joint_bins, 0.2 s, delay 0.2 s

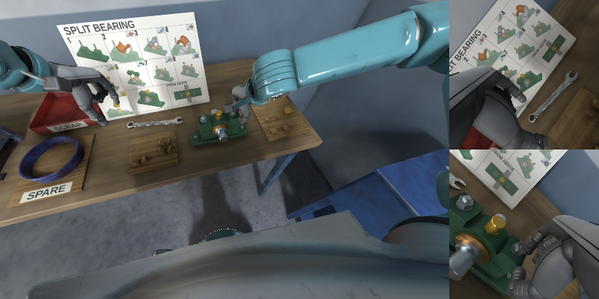R joints 116 40 -112 125 55 -70 91, 488 -132 95, 0 0 -100, 100 6 0, 13, tips 17 28 106, 17 68 108, 6 43 74. L joints 99 60 -75 124 69 -79 53, 496 215 180, 0 0 -100, -98 21 0, 40, tips 16 -9 124, 15 -84 126, 6 -43 74. Torso joints 259. Base. Camera 155 -15 449, 52 -11 -85, -20 -98 0

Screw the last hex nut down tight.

124 121 130 121 128 128 128 30 128 128 128 128 130 128 128 128 128 127 128 127 128 127 129 128 105 128 128 128 128 128 128 128 128 128 130 128 128 128
